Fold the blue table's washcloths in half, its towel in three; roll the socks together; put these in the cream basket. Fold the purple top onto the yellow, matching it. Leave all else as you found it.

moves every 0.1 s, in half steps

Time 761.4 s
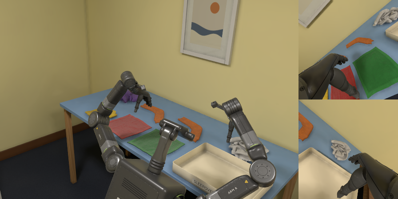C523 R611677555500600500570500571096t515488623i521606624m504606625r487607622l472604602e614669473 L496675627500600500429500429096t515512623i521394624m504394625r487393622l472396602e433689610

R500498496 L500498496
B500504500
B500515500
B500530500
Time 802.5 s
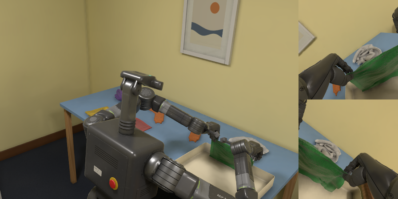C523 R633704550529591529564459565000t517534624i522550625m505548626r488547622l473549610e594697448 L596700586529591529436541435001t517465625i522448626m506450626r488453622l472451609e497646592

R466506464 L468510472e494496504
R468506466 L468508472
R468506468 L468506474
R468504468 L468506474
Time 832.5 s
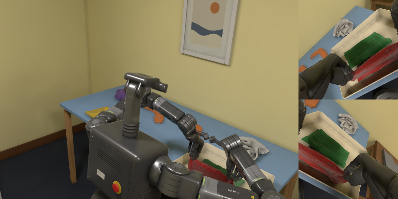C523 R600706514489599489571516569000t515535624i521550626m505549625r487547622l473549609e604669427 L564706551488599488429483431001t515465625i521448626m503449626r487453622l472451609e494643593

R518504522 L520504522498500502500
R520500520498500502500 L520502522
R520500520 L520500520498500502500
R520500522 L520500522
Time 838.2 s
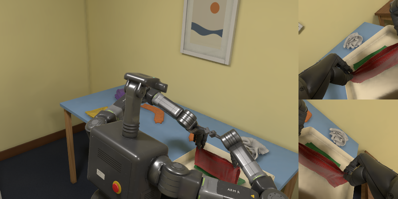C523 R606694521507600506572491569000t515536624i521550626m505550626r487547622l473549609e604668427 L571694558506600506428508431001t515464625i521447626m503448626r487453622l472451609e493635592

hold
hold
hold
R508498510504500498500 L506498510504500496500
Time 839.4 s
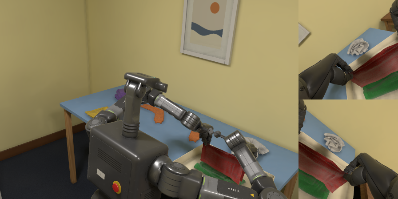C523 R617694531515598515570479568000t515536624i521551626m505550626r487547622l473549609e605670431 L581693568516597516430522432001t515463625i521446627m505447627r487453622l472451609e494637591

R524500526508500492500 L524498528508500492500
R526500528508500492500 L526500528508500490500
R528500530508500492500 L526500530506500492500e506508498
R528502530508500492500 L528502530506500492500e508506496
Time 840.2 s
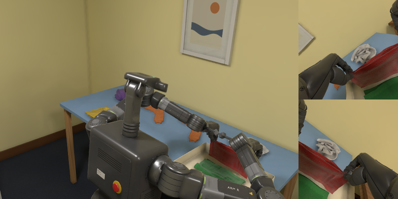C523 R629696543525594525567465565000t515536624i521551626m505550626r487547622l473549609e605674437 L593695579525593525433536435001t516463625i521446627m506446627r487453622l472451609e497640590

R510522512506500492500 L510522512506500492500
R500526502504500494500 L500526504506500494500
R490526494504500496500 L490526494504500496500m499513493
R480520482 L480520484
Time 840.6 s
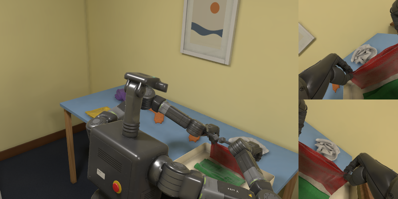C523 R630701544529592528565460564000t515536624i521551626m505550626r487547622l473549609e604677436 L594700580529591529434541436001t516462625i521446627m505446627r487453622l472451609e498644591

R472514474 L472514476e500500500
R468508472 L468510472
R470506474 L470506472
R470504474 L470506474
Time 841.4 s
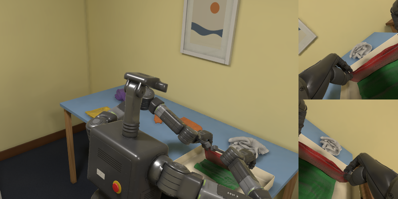C523 R619704533529591529565459564000t515536624i521551626m505550626r487547622l473549609e602677426 L583704570529591529435541436001t515462625i521446627m504446627r487453622l472451609e497645591

hold
hold
hold
hold
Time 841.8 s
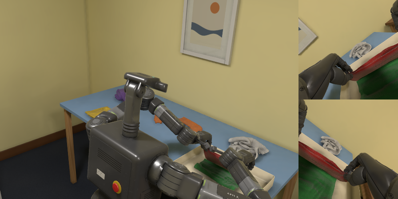C523 R618705532529591528565460564000t515536624i521551626m505550626r487547622l473549609e602677425 L583704569529591529435541436001t515462625i521446627m504446627r487453622l472451609e497645591

hold
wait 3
R494504496498500500500 L492506496e502496498
R488512492498500502500 L488514492498500502500
R486516488496500504500 L486518488496500504500
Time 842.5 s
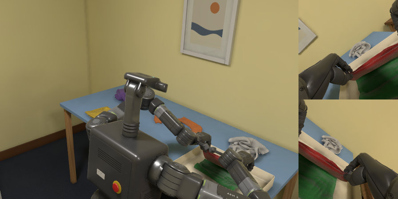C523 R617706531528592527566461564000t515536624i521551626m505550626r487547622l473549609e602678424 L581706568528592528434540436001t515462625i521446627m504446627r487453622l472451609e497645591

R486516488 L486520490496500504500
R486516490496500502500 L486520490496500502500
R486518490496500504500 L486520492496500502500
R488518490496502504500 L486518490496500504500
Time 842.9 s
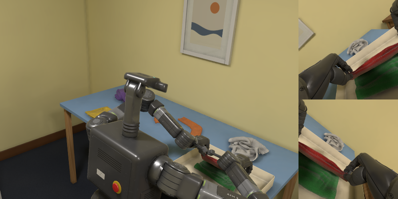C523 R615710529525593525567464565000t515536624i521551626m505550626r487547622l473549609e601678423 L579710566526593525433537435001t515463625i521446627m504447627r487453622l472451609e498647591

R488518490496502504500 L486518490
R488516490 L488518490498500504500
R488518490496500504500 L488520490496500504500
R488518490 L488520490496500504500
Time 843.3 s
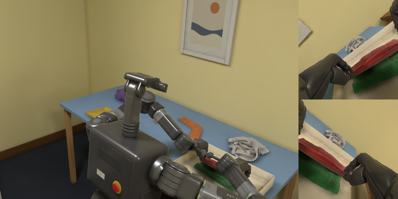C523 R613714527523595522568468566000t515536624i521551626m505550626r487547622l473549609e601679422 L577714564524594523432533434001t515463625i521446627m504447627r487453622l472451609e498650591

R488518490496500504500 L488520490496500504500e504506498
R488520490 L488520492496500504500
R488520490496500504500 L488518492
R488520492496500504500 L488520492496500504500
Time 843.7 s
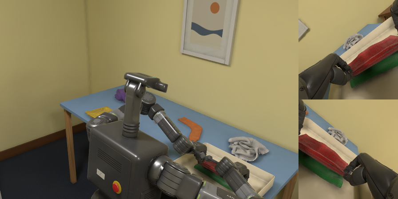C523 R611719525521596520569471566000t515536624i521550626m505550626r487547622l473549609e600680421 L575719562521595521432530434001t515463625i521446627m504447627r487453622l472451609e499652591

R490518492496500502500 L488520492
R492512496 L492512494
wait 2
L498498500
hold
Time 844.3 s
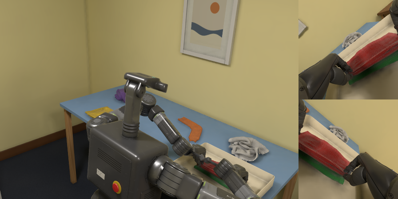C523 R610721524520596519569472567000t515536624i521550626m505550626r487547622l473549609e600680421 L574721561520596520431528433001t515463625i521446627m504447627r487453622l472451609e499654591

R498496500500500502500t504527488i498483492m499493495r500502500l499502500 L498498500498500500500t503471487i498520492m501509495r500498500l499498500
Rt502511495i499498498m499505498r500507500l498510501 Lt501489495i499505497m500498497r500493500l498491501
Rt501492500i500516500m499515500r499524502l499522501 L498496500498500502500t500509499i500488499m500485498r499475502l499479501
R498496498498500500500t501485501i500520500m500519500r499522500l501520500 Lt500516500i500481499m499480500r499477500l500477500
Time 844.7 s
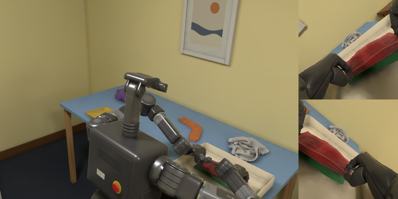C523 R610721524519596519569473567009t515535623i521559626m504560625r487562623l471564611e600680421 L574721561519596519431527433010t515465624i521443627m504438625r487438623l470437611e499654591

Rt501481501i500519499m500516500r501517500l502512499 Lt500518500i500480497m500484500r500483500l502485499
R498496500498500502500t500489501m500510500r501507498l501506499 L496496500498500500500t500511501i500488499m500493500r501494499l501493499
R496496500t500496500i500503500m500504500r501503499l500505499 L496496500498500502500t500503500i500496500l501497499
Li500500501
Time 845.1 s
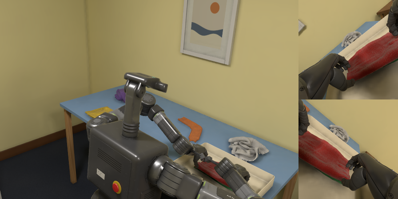C523 R609721524518597518570475567038t515520624i521573625m504573625r488573621l473574609e600680421 L574721561518597518431526433038t515480624i521426625m504427625r487427622l472426609e498653591

R496494500t500501500i500499500 L498496500
R498494500498498502500 L498496500498500500500i500501500
L498494500498500502500
hold
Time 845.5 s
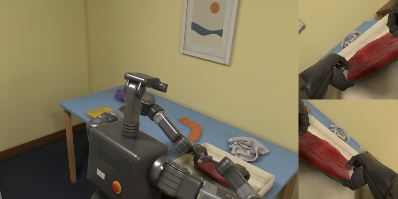C523 R609720524517597517569476568037t515521625i521573625m504573625r488573621l472575609e600679421 L574721561517597517430524432037t515479624i521427625m504427625r488427622l472425609e498653592

hold
L498498500
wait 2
R496468498496500504500 L494470498494500504500e494476502
R494440496492502508500 L492442496490500508500
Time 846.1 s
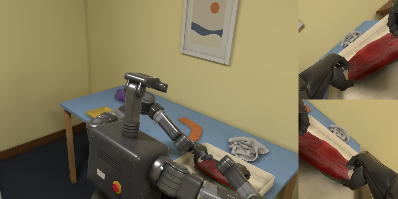C523 R609717524515598515570478568037t515521625i521573625m504573625r488573621l472575609e600679421 L574717560515598515430521432037t515479624i521427625m504427625r488427622l472425609e498652592

R494426498492500508500 L494428498490500508500
R494436500492500508500 L494440500492502508500
R498442500492500506500 L490446508494500506500
R500446500494500506500 L486450516496500506500e476468510
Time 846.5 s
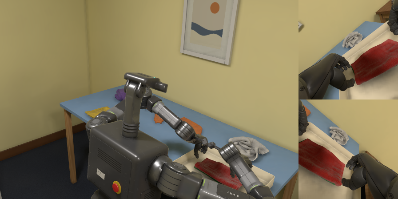C523 R609705523510599510571485569037t515521625i521573625m504573625r488573621l472575609e602674424 L572706561510599510429514431037t515479624i521427625m504427625r488427622l472425609e494645593

R502446498496500504500 L480450522496500504500e470466512
R502448498496500504500 L476452526496500504500
R504448500496500504500 L470456534496500504500
R506452500494500504500 L466458542496500506500
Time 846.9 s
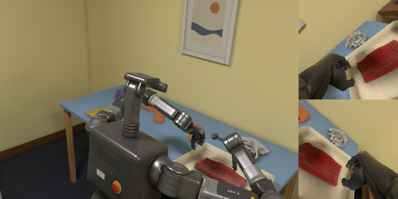C523 R610695523507599507571490569037t515521625i521573625m504573625r488573621l472575609e604670427 L567697567507599507429510431037t515479624i521427625m504427625r488427622l472425609e487639596

R508454500494500504500 L460460550494500506500
R508456500496500504500e506476512 L456462554494500504500
R510460500496500504500 L452466560496500504500
R512462498496500504500 L448470566496500504500e426490524
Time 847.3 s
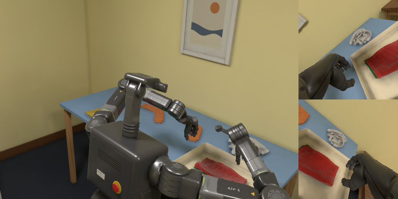C523 R612687523504600504572494569037t515521625i521573625m504573625r488573621l472575609e605666429 L559690578504600504428505431037t515479624i521427625m504427625r488427622l472425609e474637602

R514466500496500506500 L446474572496500504500e418496524
R516470502496500506500 L442480578496500506500e416504522
R518476502494500504500 L438486586496500506500e414512520
R518480502496500504500e504492510 L440490584496500504500e418512514
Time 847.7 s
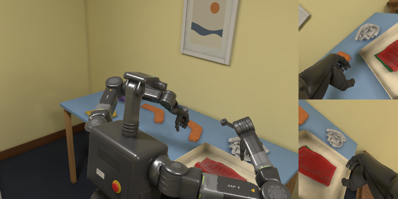C523 R616682523501600501572499570037t515521625i521573625m504573625r488573621l472575609e606663432 L547687594501600500428501431037t515479624i521427625m504427625r488427622l472425609e457637606

R512488502e504502512 L460496556496500502500
L482496524
hold
hold
